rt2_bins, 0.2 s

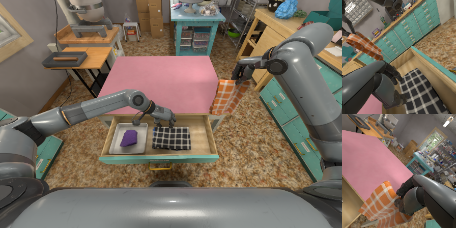R 526 -292 374, 1 -1 -100, 98 22 1, 0, tips 18 44 121, 25 60 125, 6 59 124, -13 53 121. L 426 30 172, 0 -5 -100, -4 100 -5, 36, tips 17 -21 124, 26 -73 124, 6 -73 124, -15 -73 121. Base. Head 0 54. Camera 123 0 697, 58 0 -81, 0 -100 0

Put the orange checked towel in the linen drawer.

0 126 131 129 129 126 142 255 128 128 128 128 128 128 128 128 128 128 128 128 128 151 133 126 128 131 159 128 128 128 128 128 128 128 128 128 128 128 128 128 128 128 128 128
